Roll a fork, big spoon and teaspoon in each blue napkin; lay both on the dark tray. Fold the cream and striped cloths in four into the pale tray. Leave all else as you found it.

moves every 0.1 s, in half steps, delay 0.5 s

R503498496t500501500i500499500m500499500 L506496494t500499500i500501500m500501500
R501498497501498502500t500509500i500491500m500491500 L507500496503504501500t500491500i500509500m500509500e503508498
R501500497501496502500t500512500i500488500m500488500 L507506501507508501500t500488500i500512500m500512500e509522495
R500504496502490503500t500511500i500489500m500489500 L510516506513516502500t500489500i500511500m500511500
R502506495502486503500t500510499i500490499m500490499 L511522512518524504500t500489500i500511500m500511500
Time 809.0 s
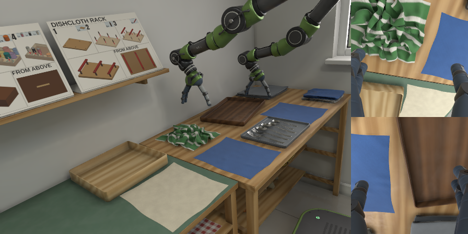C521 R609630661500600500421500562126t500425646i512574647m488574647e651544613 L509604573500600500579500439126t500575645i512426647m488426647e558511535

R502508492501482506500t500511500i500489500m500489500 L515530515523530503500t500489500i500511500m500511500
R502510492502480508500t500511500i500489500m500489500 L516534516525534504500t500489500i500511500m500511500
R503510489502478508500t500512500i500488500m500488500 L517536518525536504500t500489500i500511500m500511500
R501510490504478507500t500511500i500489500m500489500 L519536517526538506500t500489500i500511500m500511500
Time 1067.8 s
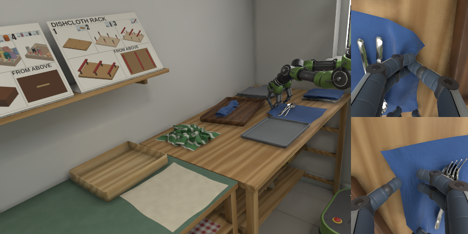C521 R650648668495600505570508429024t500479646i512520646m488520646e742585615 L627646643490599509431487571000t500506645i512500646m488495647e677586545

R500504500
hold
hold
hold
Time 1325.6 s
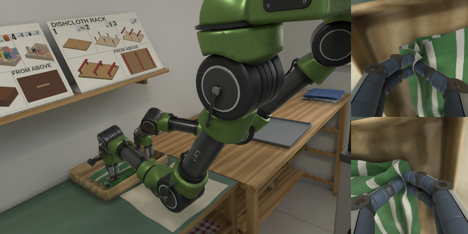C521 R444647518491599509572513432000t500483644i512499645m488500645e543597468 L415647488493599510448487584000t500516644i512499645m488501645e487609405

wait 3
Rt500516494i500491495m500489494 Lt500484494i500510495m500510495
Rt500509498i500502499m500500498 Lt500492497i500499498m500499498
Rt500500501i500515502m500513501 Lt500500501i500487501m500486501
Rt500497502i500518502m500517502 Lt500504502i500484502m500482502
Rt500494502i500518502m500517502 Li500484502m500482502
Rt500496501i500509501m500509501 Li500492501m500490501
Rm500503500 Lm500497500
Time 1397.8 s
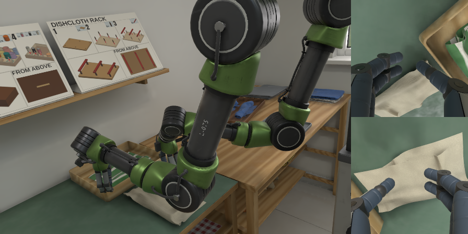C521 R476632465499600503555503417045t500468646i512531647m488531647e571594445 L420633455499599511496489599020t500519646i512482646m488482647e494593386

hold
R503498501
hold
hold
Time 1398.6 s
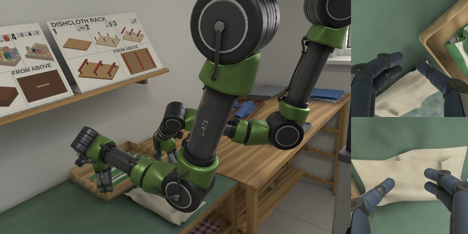C521 R474632468500600500572500431045t500468646i512531647m488531647e571594447 L420633455499599511496489599020t500519646i512482646m488482647e494593386

L493500495497510515500
L490500494497514520500
L486500492496518525500
L483500491494522531500
L481498490493524536500
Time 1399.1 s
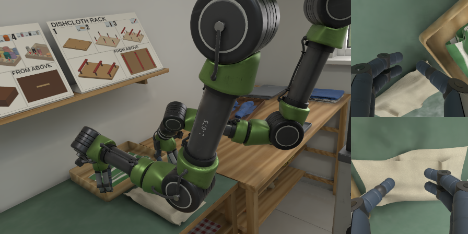C521 R474632468500600500572500431045t500468646i512531647m488531647e571594447 L420633455498599511497489599020t500519646i512482646m488482647e494593386

L477494492490528540500
L476490493490532544500
L475486491488536548500
L474482494485540552500
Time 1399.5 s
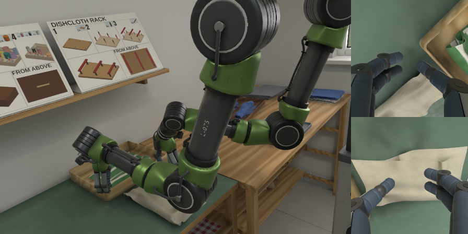C521 R474632468500600500572500431045t500468646i512531647m488531647e571594447 L418634454490599509505491599020t500519646i512482646m488482647e495594385

L474476494483542555500
L476470498480546559500
L477464499480550562500
L481458504477554566500
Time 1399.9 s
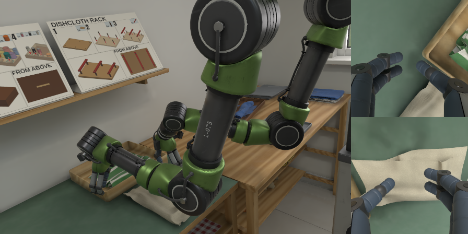C521 R474632468500600500572500431045t500468646i512531647m488531647e571594447 L414633452470595508520499598020t500519646i512482646m488482647e498595384

L486454508475556569500
L493448513473560570500
L500446521470562569500
L507444528467566569500
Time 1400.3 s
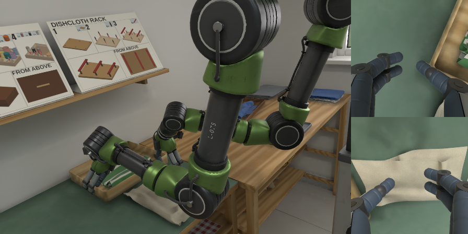C521 R474632468500600500572500431045t500468646i512531647m488531647e571594447 L408630451446583509540516590020t500519646i512482646m488482647e502596382

L514448538466568567500
L521452546463572564500
L530458550462574563500
L537464550460576564500
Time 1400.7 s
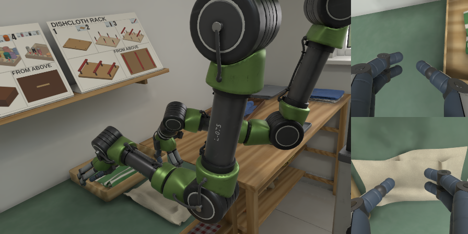C521 R474632468500600500572500431045t500468646i512531647m488531647e571594447 L405623453423561520554545571020t500519646i512482646m488482647e507598379

L548470549460578564500
L556478547457578563500
L564484545457580563500
L570494539454580562500
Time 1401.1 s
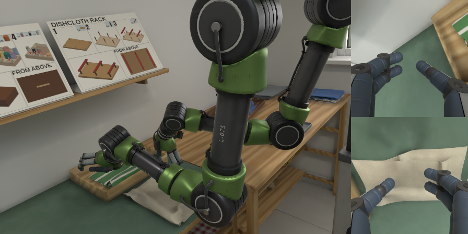C521 R474632468500600500572500431045t500468646i512531647m488531647e571594447 L406614458416536541552576539020t500519646i512482646m488482647e510598377

L575502532454580560500
L577512523454580560500
L579518515453580559500
L578526505452580557500
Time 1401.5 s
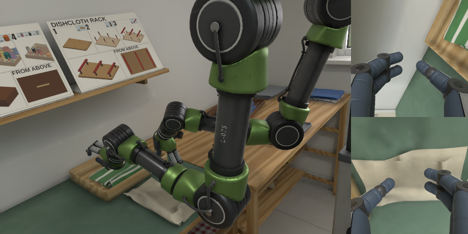C521 R474632468500600500572500431045t500468646i512531647m488531647e571594447 L412608467430522568530595501020t500519646i512482646m488482647e512599376

L575530495451580555500
L570536486451578555500
L565540477451576552500
L559542470450574551500
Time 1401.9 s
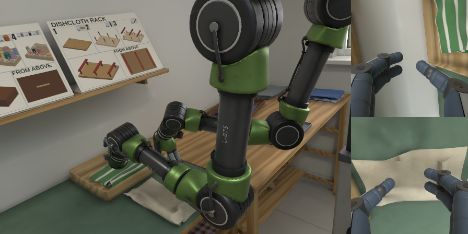C521 R474632468500600500572500431045t500468646i512531647m488531647e571594447 L424608473458523588491595471020t500519646i512482646m488482647e513599375

L552542462451574548500
L544540455450572546500
L536538450454568544500
L528536448454566541500
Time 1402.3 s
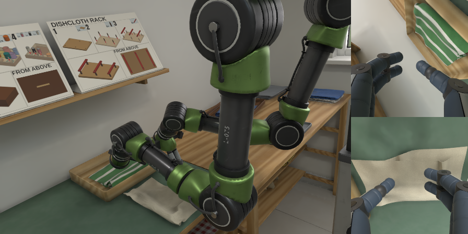C521 R474632468500600500572500431045t500468646i512531647m488531647e571594447 L436613474489539591448576461020t500519646i512482646m488482647e515599374

L522532444455562539500
L514528444456560536500
L510524444458556535500
L505520447459554534500
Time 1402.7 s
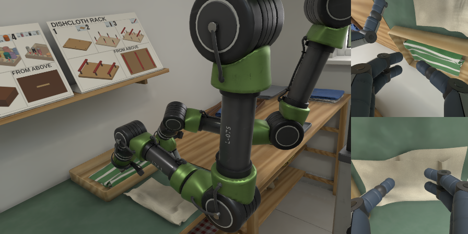C521 R474632468500600500572500431045t500468646i512531647m488531647e571594447 L446621468510563577417548472020t500519646i512482646m488482647e516599373

L500516447462550530500
L498512451465546527500
L494508453466542526500
L493504458469538522500
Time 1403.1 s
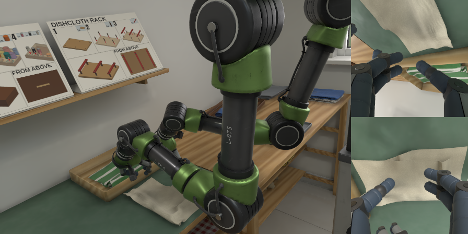C521 R474632468500600500572500431045t500468646i512531647m488531647e571594447 L449627459517583553403523495020t500519646i512482646m488482647e517599372

L491502464472534520500
L491500468476530518500
L492500473479526516500
L494498476482522512500
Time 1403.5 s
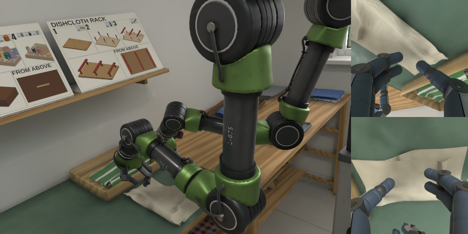C521 R474632468500600500572500431045t500468646i512531647m488531647e571594447 L450630450514595529402508520020t500519646i512482646m488482647e518599371

L495498482485518511500
L497498486489514509500
L497498490
hold
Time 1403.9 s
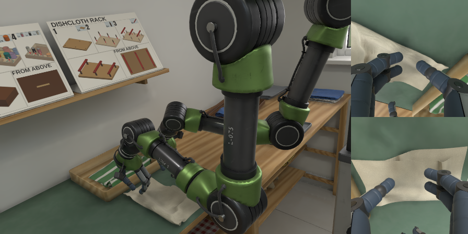C521 R474632468500600500572500431045t500468646i512531647m488531647e571594447 L448631443507599511408502539020t500519646i512482646m488482647e519599371

L501498497498502501500
hold
hold
L504498500t500501500m500499500
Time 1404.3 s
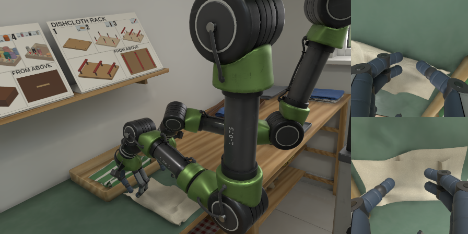C521 R474632468500600500572500431045t500468646i512531647m488531647e571594447 L446631440501600502413500549020t500519646i512482646m488482647e519599371

L510500506500504500500t500509500i500491500m500491500
L516500512500508500500t500513500i500487500m500487500
L526500522500514500500i500489500m500489500
L533502530500516500500
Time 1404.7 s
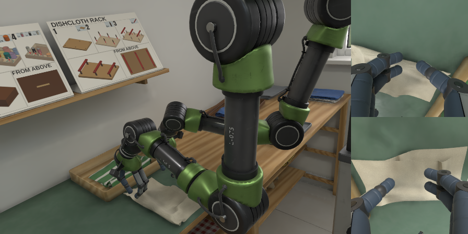C521 R474632468500600500572500431045t500468646i512531647m488531647e571594447 L446631439500600500414500551020t500519646i512482646m488482647e519599371

L538502536500520500500
L540502535500520500500
L535500531500518500500
L530500525500514500500
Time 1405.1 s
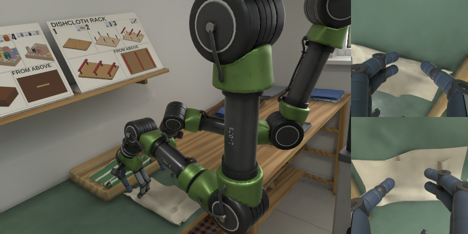C521 R474632468500600500572500431045t500468646i512531647m488531647e571594447 L447631440500600500415500553039t500528646i512473647m488473647e519599370

L520500516502510499500
L511500508
hold
L502498499500500500500
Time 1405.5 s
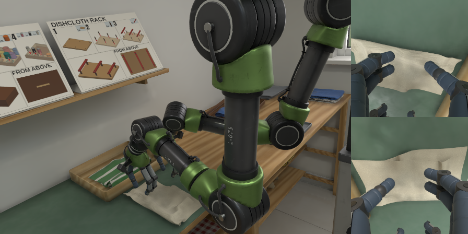C521 R474632468500600500572500431045t500468646i512531647m488531647e571594447 L453632446500600500421500561046t500532646i512469647m488469647e520600371

hold
hold
R502506499 L503506501
R501516497 L504516503500502500500
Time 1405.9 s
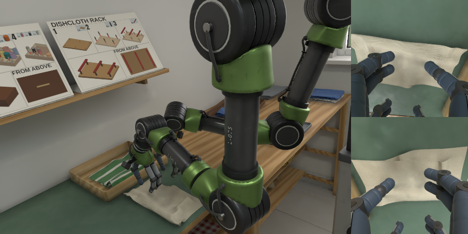C521 R474632468500600500572500431045t500468646i512531647m488531647e571594447 L456632448500600500425500566046t500532646i512469647m488469647e520599371

R503528496 L505528502
R503538496 L506536503500504500500
R503544496499498498500 L506544503
R501550497 L506548503500504500500
R501552497 L505552504
R502552499 L504552503
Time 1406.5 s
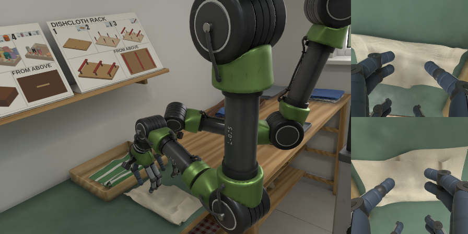C521 R474633468500600500572500431045t500468646i512531647m488531647e571594447 L456633448500600500425500566046t500532646i512469647m488469647e520600371

R502550499 L504550503500502500500
R502548499 L504546500
R502540499 L503538498
R502530499 L502530499
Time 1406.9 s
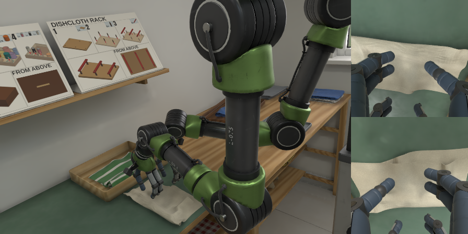C521 R474640467501600500572499431045t500468646i512531647m488531647e572595447 L456640449501600500426501567046t500532646i512469647m488469647e521600370

R502518499 L502520499
hold
hold
hold
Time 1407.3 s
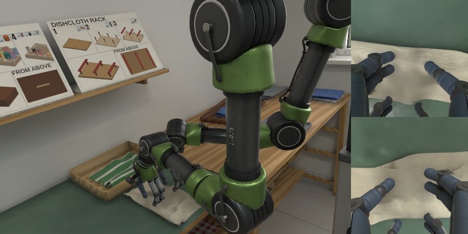C521 R474648467501600500573499431045t500468646i512531647m488531647e572595447 L457648449501600499427501568046t500532646i512469647m488469647e521600369

hold
R502500499 L502500499
R502504499 L502502499
R502506499 L502506499
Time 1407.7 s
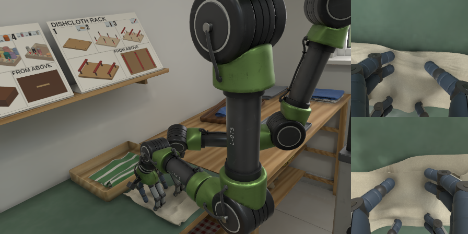C521 R474652467501600500572499431045t500468646i512531647m488531647e572595447 L457652449501600500427501568046t500532646i512469647m488469647e521600369

R502508499 L502508499
R503510501 L502510499
R503510501 L502510499
R503510501 L502512499
Rt500499500 L502510499
R503508501 L502508499i500499501
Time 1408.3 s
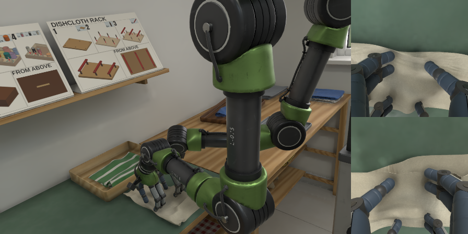C521 R474653467501600500572499431045t500468646i512531647m488531647e572595447 L457653449501600500427501568046t500532646i512469647m488469647e521600369

hold
L502506499
Li500499501
Rt500498500
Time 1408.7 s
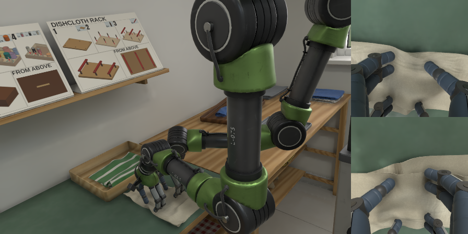C521 R474654467500600500572500431045t500469646i512531647m488531647e572595447 L457653449500600500427500568046t500532645i512470646m488469647e521599369

Li500498501
hold
Rt500498501 Lm500501500
Lt500501500
hold
Rt500503500i500496500m500496500 Lt500497500i500503500m500504500
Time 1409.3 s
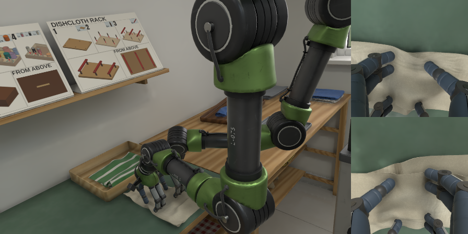C521 R474654467500600500572499431045t500468645i512531647m488531646e572595447 L457653449500600500427501568046t500532645i512469646m488469647e521600369

Rt500504500i500495500m500495500 Lt500496500i500505500m500505500
Rt500505500 Lt500496500m500505500
R503506498i500495500m500495500 Lt500496500m500505500
Rt500505500i500495500m500495500 Lt500496500i500505500m500505500
Ri500495500 L503508498t500496500m500505500
R504508500t500505500i500495500m500495500 Lt500496500i500504500m500505500
Ri500495500m500495500 L503506498t500496500i500504500m500505500
Rt500505500i500495500 Lt500496500i500504500m500505500
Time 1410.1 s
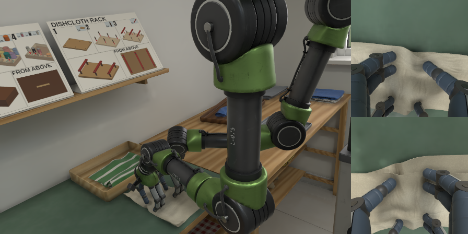C521 R474654467500600500572500431039t500471645i512528647m488527646e572595447 L456653450500600500427500568040t500529645i512472646m488473647e521600369

Ri500495500m500495500 Lt500496500i500504500m500505500
Rt500505500i500495500m500495500 L503508498t500496500i500504500m500505500
Rt500505500i500495500 Lt500496500i500504500m500505500
Ri500495500m500495500 Lt500495500i500504500m500505500
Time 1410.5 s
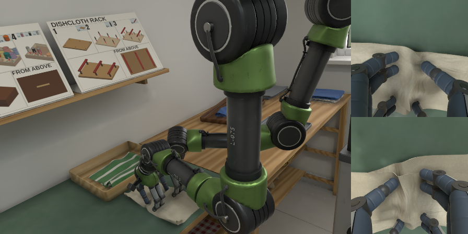C521 R474654467500600500572500431031t500475645i512523646m488522646e572595447 L456653450500600500427500568033t500526645i512476646m488477646e521600369

Rt500499500i500495500m500495500 Li500504500m500505500
Ri500495500m500495500 L503506496497500499500t500495500i500504500m500505500
Ri500495500m500495500 Lt500495500i500505500m500505500
Ri500495500m500495500 L503508496t500495500m500505500
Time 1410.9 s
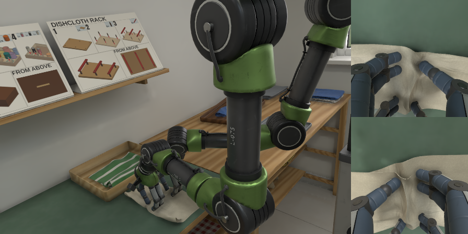C521 R473654467500600500573500431023t500478645i512517646m488518646e572595447 L456653450500600500427500568026t500523645i512480646m488482646e521600369

Ri500495500m500495500 Lt500495500i500505500m500505500
Ri500495500m500495500 Lt500501500i500505500m500505500
Ri500495500m500495500 Lt500501500i500505500m500505500
Ri500494500m500495500 Li500506500m500505500
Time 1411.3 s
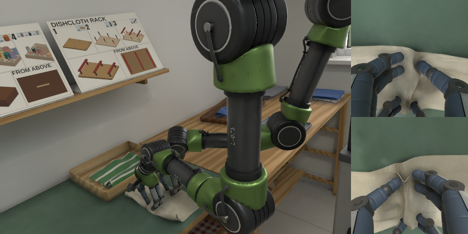C521 R474654467500600500573500431017t500478645i512512647m488513646e572595447 L457653450500600500427500568018t500520645i512484646m488486647e521600369

Ri500494499m500495500 L502506499i500506500m500505500
R503508501i500499499m500495500 Li500501500m500506500
Rm500495500 L500508500m500506500
Rt500506498i500493497m500496498 Lt500496498i500505498m500503498
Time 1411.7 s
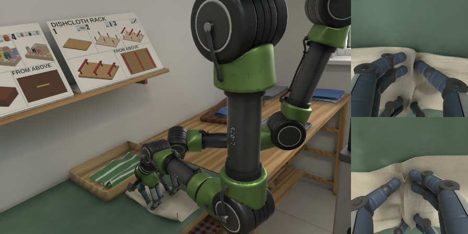C521 R474654467500600500573500431013t500478645i512507647m488509647e572595447 L457653450500600500427500568012t500518645i512487647m488491647e521600369

Rt500512496i500489496m500492496 Lt500489496i500510496m500507496
Rt500517494i500486494m500489494 Lt500484493i500514494m500511494
Lt500485494i500514495m500510495
Rt500513495m500491495
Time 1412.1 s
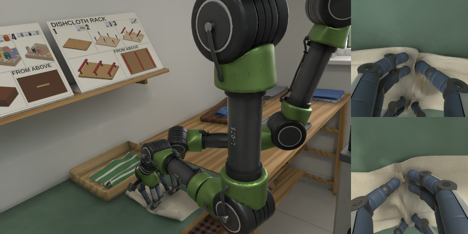C521 R474654467500600500572500431011t500477645i512505647m488504647e572595447 L457653449500600499427501568009t500519646i512490647m488496647e521600369

R503506498
R504508500
hold
L499506498
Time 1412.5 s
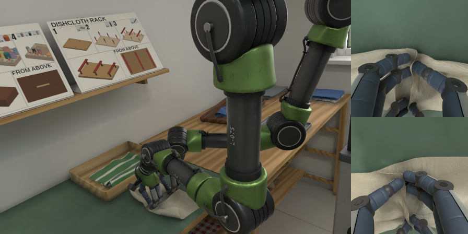C521 R474654467500600500572500431000t500482643i512499644m488500645e572595447 L457654449501600499427501568000t500512643i512494645m488500645e521600369

L499508498
hold
hold
R504510500 L499506498
hold
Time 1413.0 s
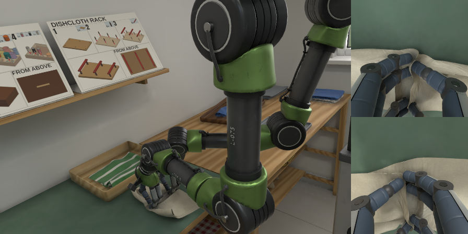C521 R474654467500600500573500431000t500483643i512499645m488500645e572595447 L457654449501600499427501568000t500511643i512496645m488500645e521600369

R503508498
hold
L499508498
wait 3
R504506500 L499504498
R504502500 L499502498
R504498500 L499498498
R504494500 L499492498
R504488500 L499488498503500501500
R503484498 L501482497m500510495
R503482498i500491496 L501480497i500508496
R503482498 L501480497
R503482501m500491496 L499482498
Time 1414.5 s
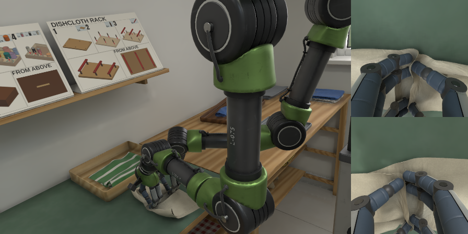C521 R474654467500600500573500431000t500483643i512499645m488500645e572595447 L457654450501600499427501568000t500511643i512496645m488500645e521600369

R503482501 L499482498500498500500
R503484501 L500484500
R503488501t500511496m500491495 L502488499
R503492501 L502492499
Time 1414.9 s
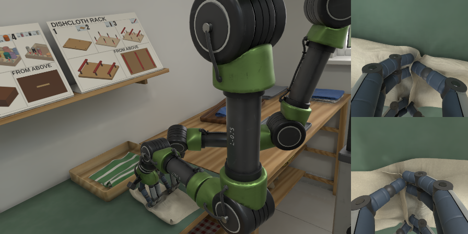C521 R474652467500600500573499431000t500485642i512498644m488500645e572595447 L457652450500600500427500568000t500511643i512498644m488499645e521600369

hold
hold
hold
hold
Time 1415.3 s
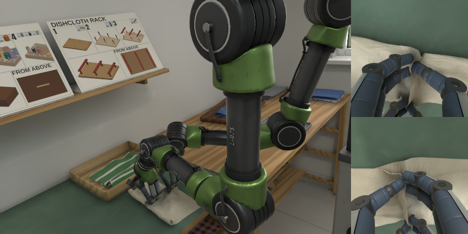C521 R474649467500600499573499431000t500485643i512497644m488499645e572595447 L457649450501600500426500568000t500511643i512498644m488499645e521600369

Rt500504499i500501499m500501499
Rt500492502i500520502m500519502
Rt500484503i500527502m500530502
Rt500482503i500527502m500528502
Rt500488501i500520500
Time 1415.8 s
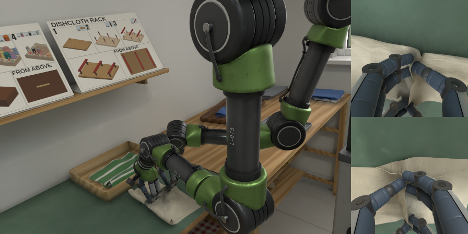C521 R474648467500600500573499431000t500485643i512498645m488499645e572595447 L457648450501600500426500567000t500511643i512498644m488499645e521600369

Rt500495500i500511500
hold
hold
hold
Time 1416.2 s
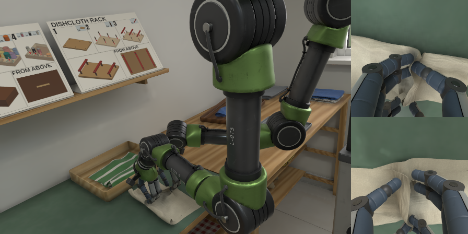C521 R474648467501600500573499431025t500475645i512516646m488519647e572595447 L457648449501600500426500567000t500511642i512498644m488500645e521600369

hold
R504500503
R503498505
R505498509498500501500
R504498511497500504500
R505498513496502505500
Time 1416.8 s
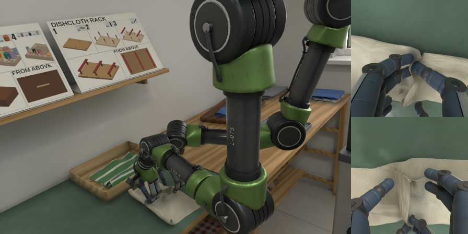C521 R474648467501600500572499431047t500467646i512531647m488531647e572595447 L457648449501600500426500567000t500511642i512498644m488500645e521600369

R505498513496502505500
R504498511496502505500 L502498499
R503498510
hold
hold
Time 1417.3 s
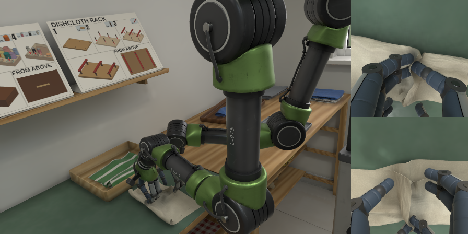C521 R474648468500600499573499431047t500467646i512531647m488531647e573595447 L457648449501600500426500567000t500511642i512498644m488500645e521600369

hold
hold
R504500495
R505502493
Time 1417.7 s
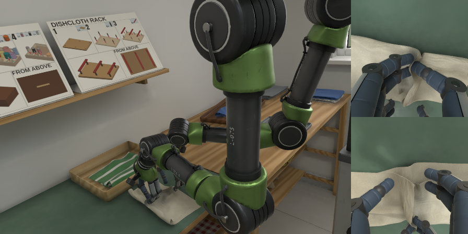C521 R475648470498600497572499430047t500467646i512531647m488531647e574595448 L457648449501600500426500567000t500511642i512498644m488500645e521600369

R505504488502498499500
R507508487504498500500
R507510487
R506512490504500500500
R505514493503500498500
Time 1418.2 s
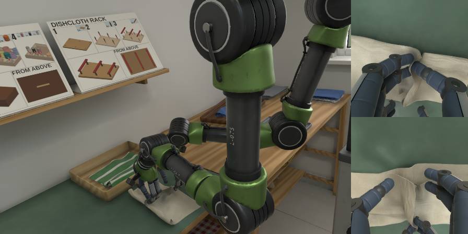C521 R475648470498600496572499430047t500467646i512531647m488531647e574595448 L456648449501600500426500567000t500511642i512498644m488500645e521600369

R504514495
R503514496
R502510499
R502506499
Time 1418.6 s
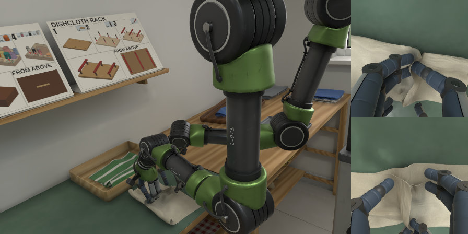C521 R475650469498600498572500431047t500467646i512531647m488531647e575596447 L457648449501600500426500567000t500511642i512498644m488500645e521600369

hold
R502500499
hold
hold
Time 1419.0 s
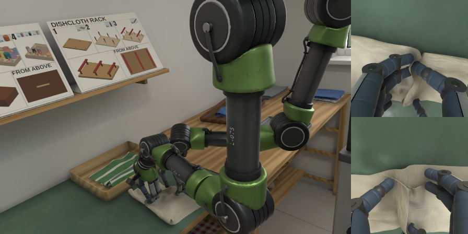C521 R476652468499600500572501431047t500467646i512531647m488531647e575596447 L457648449501600500426500567000t500511642i512498644m488500645e521600369

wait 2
R502502499
R502506499
R502508499
R502508499
R503508501
R503510501
